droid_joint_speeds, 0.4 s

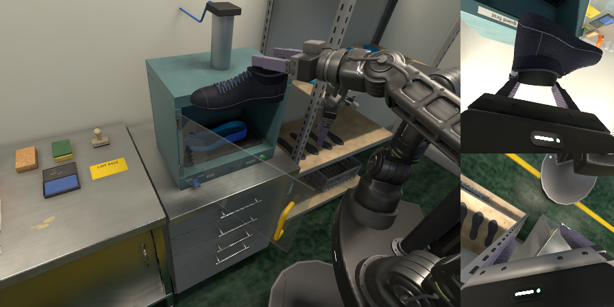R joints -90 35 -139 128 11 64 -54, 273 -398 107, 0 0 -100, 0 100 0, 110. L joints -42 -3 8 100 -61 29 48, 517 -79 507, 86 -47 -19, 48 88 1, 75. Torso joints 531. Camera 459 561 740, 14 -74 -66, -96 -26 8

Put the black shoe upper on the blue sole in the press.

[0.00, 0.00, 0.00, 0.00, 0.00, 0.00, 0.00, 0.00, -0.15, 0.14, 0.25, 0.26, -0.77, 0.21, 0.98, 0.40, 0.000]
